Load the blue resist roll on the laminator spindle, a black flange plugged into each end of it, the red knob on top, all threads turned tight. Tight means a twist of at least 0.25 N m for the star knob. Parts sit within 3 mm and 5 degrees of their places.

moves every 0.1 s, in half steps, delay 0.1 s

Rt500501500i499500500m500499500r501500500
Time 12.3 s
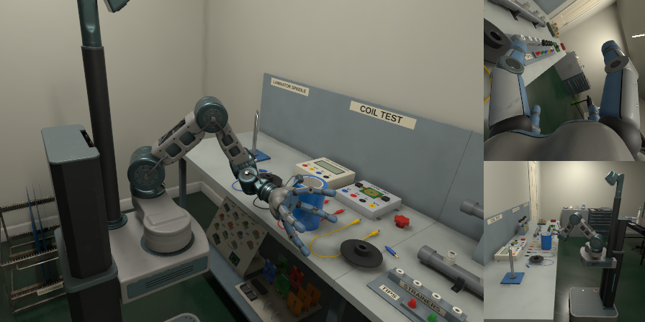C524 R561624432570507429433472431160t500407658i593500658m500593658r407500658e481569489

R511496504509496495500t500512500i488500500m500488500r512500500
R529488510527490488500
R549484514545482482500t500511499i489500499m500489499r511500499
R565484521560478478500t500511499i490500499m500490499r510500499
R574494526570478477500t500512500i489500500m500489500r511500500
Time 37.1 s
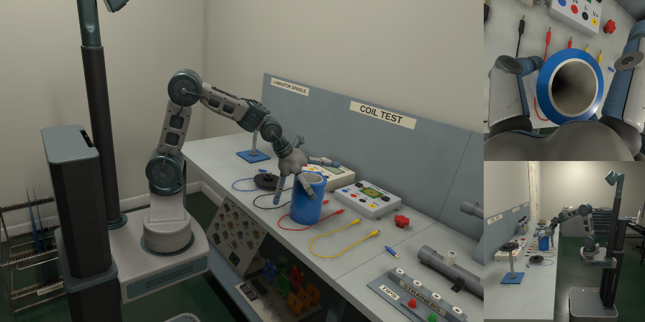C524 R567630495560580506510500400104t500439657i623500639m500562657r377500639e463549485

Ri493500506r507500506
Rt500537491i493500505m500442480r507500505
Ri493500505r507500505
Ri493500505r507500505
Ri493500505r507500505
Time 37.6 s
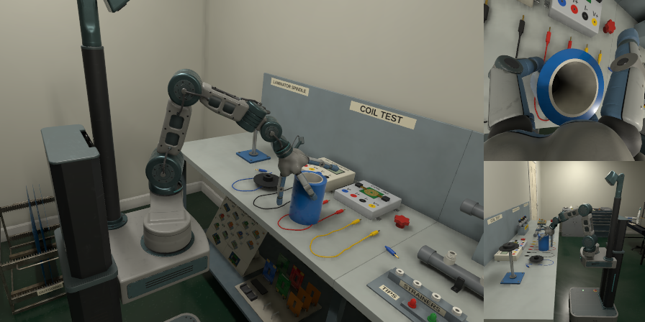C524 R567631495560580506510500400103t500440657i612500648m500562657r388500648e463549485

Ri493500505r507500505
hold
Ri499500501r502500501
Ri503500498r498500498
R500500497
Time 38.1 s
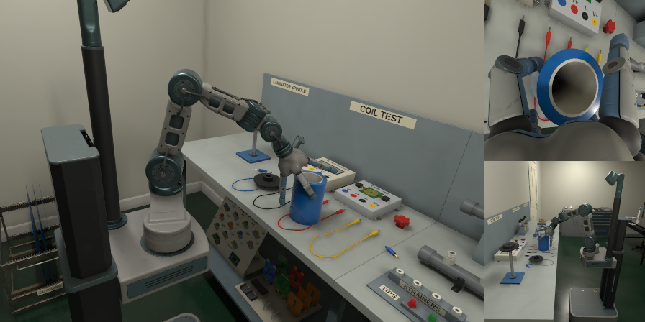C524 R567631495560580506510500400103t500440657i606500653m500562657r395500653e463549485

R500490497i503500498r502500501e502488499
R500472497r506500503e502470499
R502452499e500454500
R500440500e496448501
R498444501m500443480r504500502e496452501
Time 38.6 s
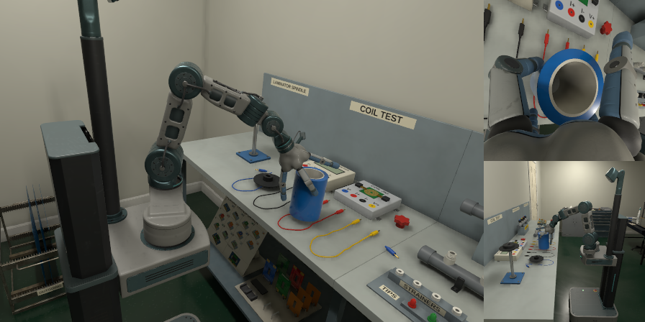C524 R567625494560580506510500400103t500440657i609500651m500562657r398500654e463544485

R497450500e494456500
R497466500e500472500
Re500490500
hold
hold
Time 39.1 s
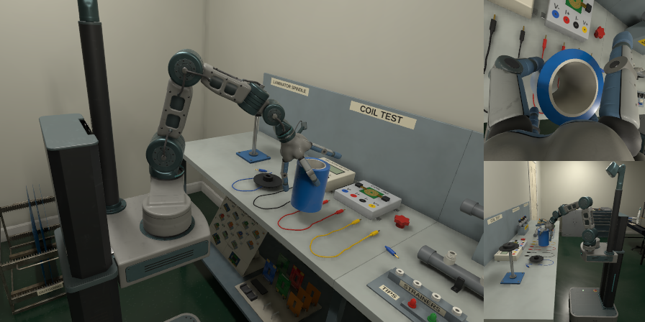C524 R567617495560580506510500400103t500440657i609500650m500562657r401500655e463535485

hold
hold
R482472528500492500500
R467448560502482499500
R457432579502478499500
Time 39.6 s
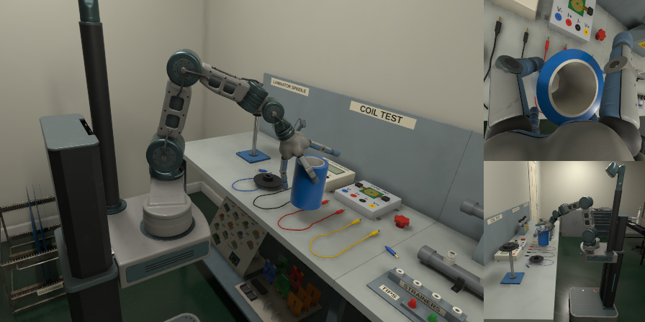C524 R566614498559580508514500401103t500440657i609500650m500562657r402500656e461535485

R458434577500480500500
R462434576500480500500
R461436578500478500500
R459434579502478499500
R461434578502478499500
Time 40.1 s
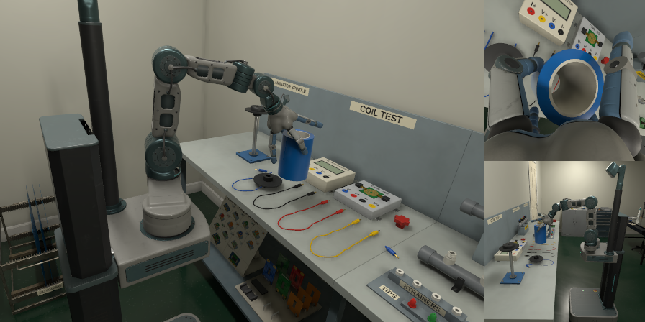C524 R555598520557580519533500405103t500440657i609500650m500562657r402500656e451534485

R461434575500480500500
R461436575500480500500
R461436578502478499500
R462436576502478499500
R462436576500478500500
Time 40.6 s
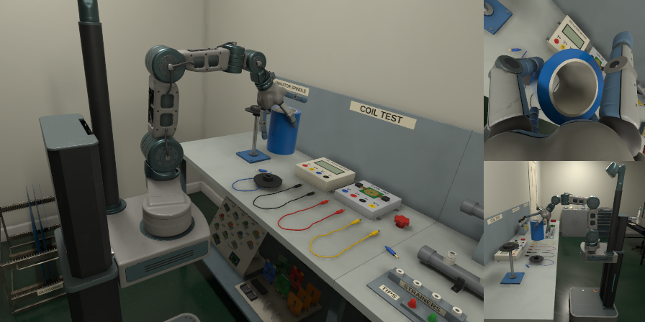C524 R544582541552580530550500413103t500440657i609500650m500562657r402500656e448533485

R462436576500478500500
R461434575502480499500
R463434574502480499500
R463436574502480499500
R467442567502480499500
